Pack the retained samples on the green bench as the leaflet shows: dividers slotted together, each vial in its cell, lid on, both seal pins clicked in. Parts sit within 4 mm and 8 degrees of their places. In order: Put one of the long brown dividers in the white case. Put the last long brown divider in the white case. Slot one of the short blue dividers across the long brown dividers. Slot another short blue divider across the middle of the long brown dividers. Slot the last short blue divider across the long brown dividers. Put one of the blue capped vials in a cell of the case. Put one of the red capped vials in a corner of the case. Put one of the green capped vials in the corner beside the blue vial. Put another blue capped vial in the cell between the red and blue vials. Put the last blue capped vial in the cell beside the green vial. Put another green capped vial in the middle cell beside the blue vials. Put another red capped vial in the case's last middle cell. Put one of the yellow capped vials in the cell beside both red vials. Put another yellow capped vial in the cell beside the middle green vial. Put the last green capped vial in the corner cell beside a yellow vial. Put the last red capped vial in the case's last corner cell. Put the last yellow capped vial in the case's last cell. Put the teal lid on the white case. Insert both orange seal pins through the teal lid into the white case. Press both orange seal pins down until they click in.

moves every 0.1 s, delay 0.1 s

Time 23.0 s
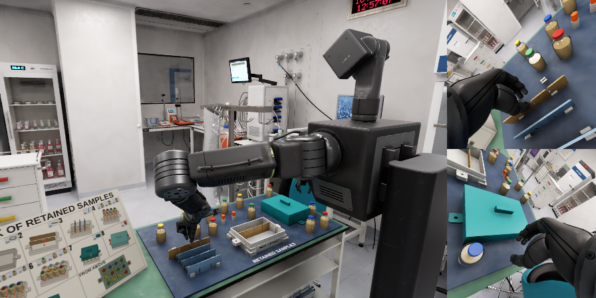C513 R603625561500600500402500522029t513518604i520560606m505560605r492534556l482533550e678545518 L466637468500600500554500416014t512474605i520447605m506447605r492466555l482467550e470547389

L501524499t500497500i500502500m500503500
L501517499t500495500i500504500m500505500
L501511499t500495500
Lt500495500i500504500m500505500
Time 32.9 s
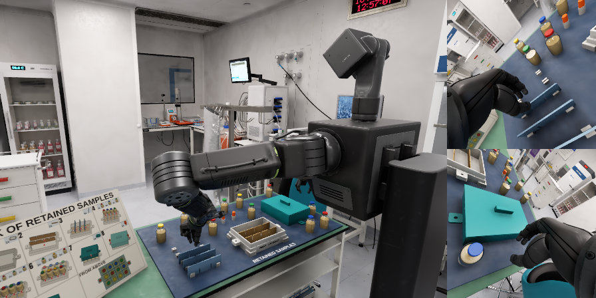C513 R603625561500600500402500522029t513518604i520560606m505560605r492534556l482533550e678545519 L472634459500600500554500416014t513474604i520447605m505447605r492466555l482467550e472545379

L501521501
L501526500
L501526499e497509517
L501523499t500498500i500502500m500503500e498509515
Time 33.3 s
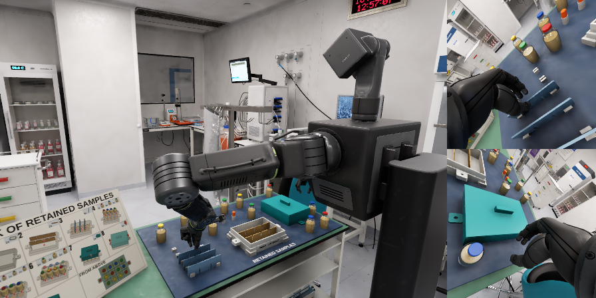C513 R603625561500600500402500522029t513518604i520560606m505560605r492534556l482533550e678545519 L472639460500600500554500416014t513474604i520448605m505447605r492466555l482467550e472547382

L501517499t500496500i500505500m500505500
L501511499m500505500
Lt500496500i500505500m500505500
Lt500496500i500505500m500505500
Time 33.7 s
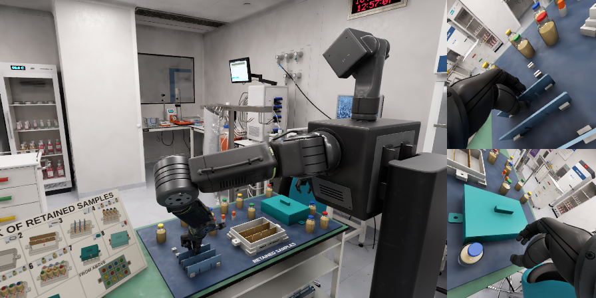C513 R603625561500600500402500522029t513518604i520560606m505560605r492534556l482533550e678545519 L472645460500600500554500416007t513471604i520451605m505451605r492466555l482467550e471550386

Li500505500m500505500
L500500499t500496500i500505500m500505500
Lt500499499i499501499m500501499
L500499499t500496498i499502498m500502498r500500499l500500499
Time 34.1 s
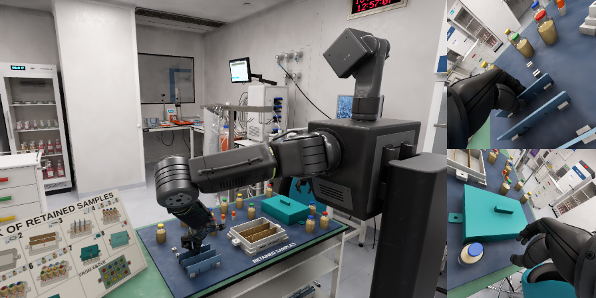C513 R603625561500600500402500522029t513518604i520560606m505560605r492534556l482533550e678545519 L472646460500600500554500416000t513468605i521455606m505455606r492466555l482467550e471550386

L501491499r499500498l500500498
L501482499500502500500
L504470501500508500500i499502499r500500498l500500498
L508463503500515499500r500499498l500499498e503485480
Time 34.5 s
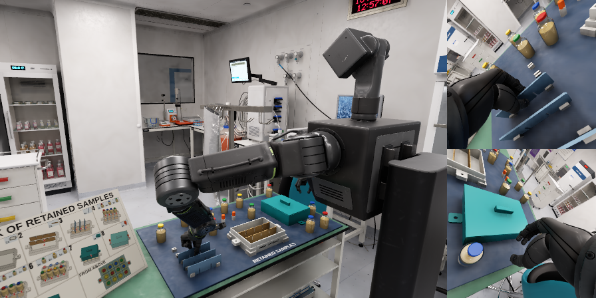C513 R603625561500600500402500522029t513518604i520560606m505560605r492534556l482533550e678545519 L472644460500600500554500416000t513468604i520456605m505455605r491466553l482467548e471549385

L516461508500521498500e502483484
L524463513500524498500e501486489
L531469518501525498500e499490500
L537476521501525497500e497493507
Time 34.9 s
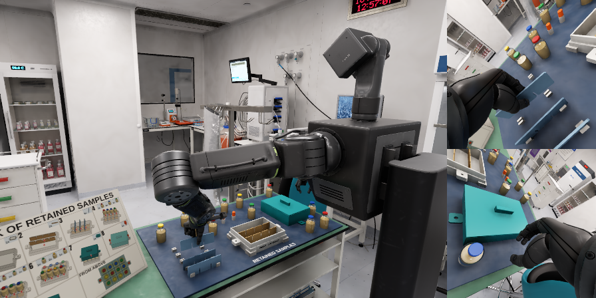C513 R603625561500600500402500522029t513518604i520560606m505560605r492534556l482533550e678545519 L476633462501600500538499407000t513468604i520455605m505455605r492465551l482466546e472544380

L540483523501525497500
L543488525501526497500
L544492525501526498500e494501528
L544496525501526498500
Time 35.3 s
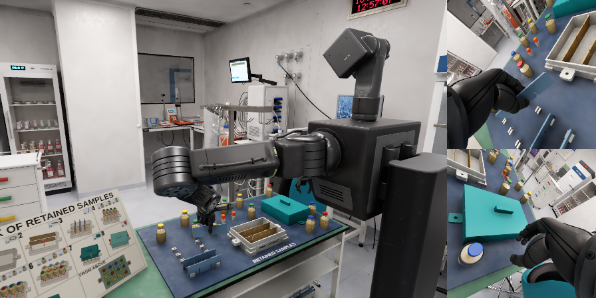C513 R603625561500600500402500522029t513518604i520560606m505560605r492534556l482533550e678545519 L487627468504600500512499401000t513468604i520455605m505455605r492465551l482466546e471543384

L544498525501525497500
L544499525501526497500
L544499525501525497500e497498545
L544499525501526498500e499497548
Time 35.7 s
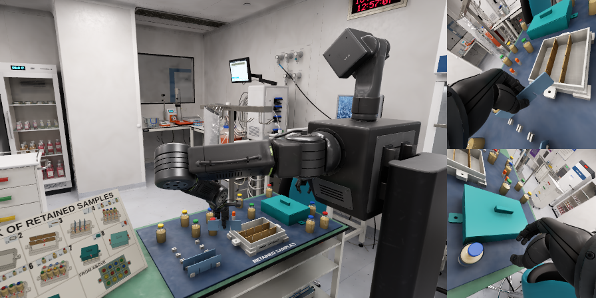C513 R603625561500600500402500522029t513518604i520560606m505560605r492534556l482533550e678545519 L501626476506600499484500401000t513468604i520455605m505455605r492465551l482466546e470543394

L544499525501525498500e501499547
L545499525501525498500e504499551
L545499525501525497500e506505547
L545500525501526497500e509506549
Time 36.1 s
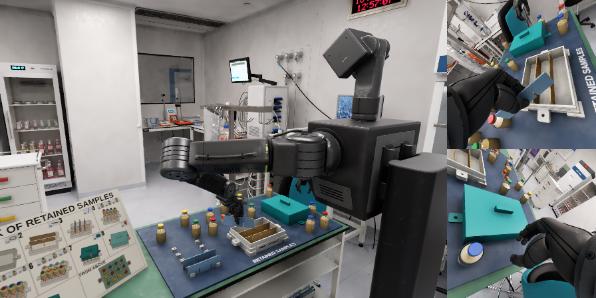C513 R603625561500600500402500522029t513518604i520560606m505560605r492534556l482533550e678545519 L515626483507600498458501409000t513468604i520455605m505455605r492465551l482466546e470542409

L545501525501526497500e511509547
L545502525501526498500
L544503525501526498500
L543504524501525498500
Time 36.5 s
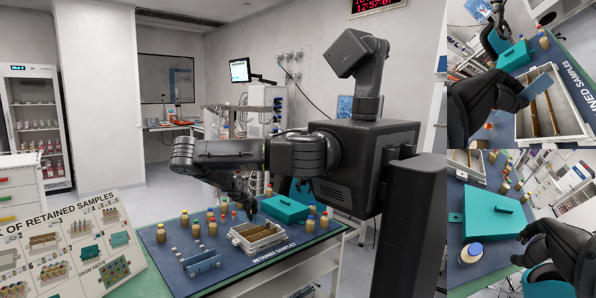C513 R603625561500600500402500522029t513518604i520560606m505560605r492534556l482533550e678545519 L529626491509600496435502424000t513468604i520455605m505455605r492465551l482466546e474544423

L537508519501521497500
L528511514501517497500
L517510508
hold
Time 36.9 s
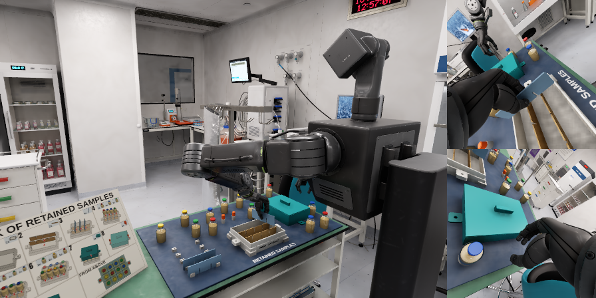C513 R604625561499600500402500522029t513518604i520560606m505560605r492534556l482533550e678545518 L541628497510599493419504442000t513468604i520455605m505455605r492465551l482466546e479551434

L503502500501502500500
hold
hold
hold
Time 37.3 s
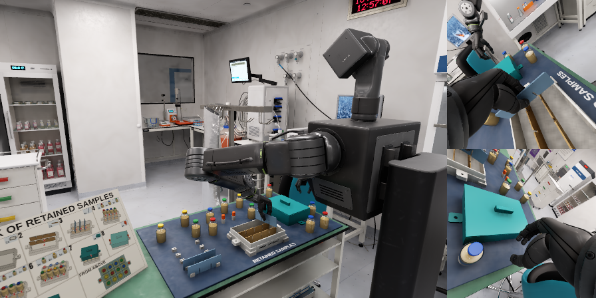C513 R604625561499600500402499522029t513518604i520560606m505560605r492534556l482533550e678545518 L543630498510599494416505446000t513468604i520455605m505455605r492465551l482466546e481554436

hold
hold
L499500497
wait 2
L499499498
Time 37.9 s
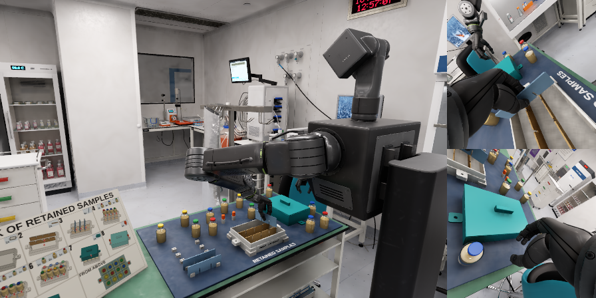C513 R604625561499600500402499522029t513518604i520560606m505560605r492534556l482533550e678545518 L543630498510599494416505446000t513468604i520455605m505455605r492465551l482466546e481554435

hold
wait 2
L502502500501501500500
L503505501502501500500
L503508501
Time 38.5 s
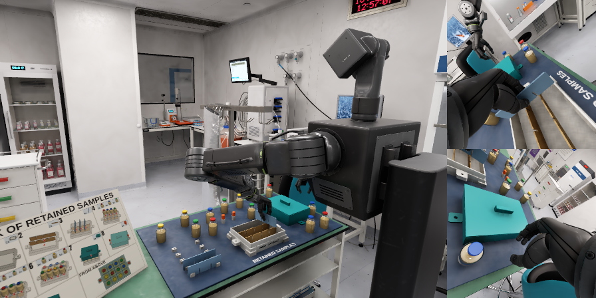C513 R604625561499600500402499522029t513518604i520560606m505560605r492534556l482533550e678545518 L543630498510599494416505446000t513468604i520455605m505455605r492465551l482466546e481554435

L502510500502501500500
L500510499
L500509498
L499507498
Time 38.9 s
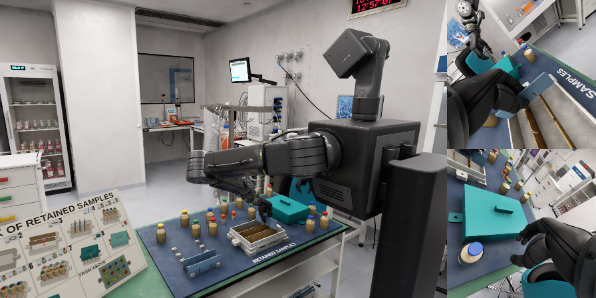C513 R604625561499600500402499522029t513518604i520560606m505560605r492534556l482533550e678545518 L544633499510599496415506447000t513468604i520455605m505455605r492465551l482466546e482556436

L499506499501500501500
L499505499504500503500e501496504
L500506498506500505500
L501506497507500505500
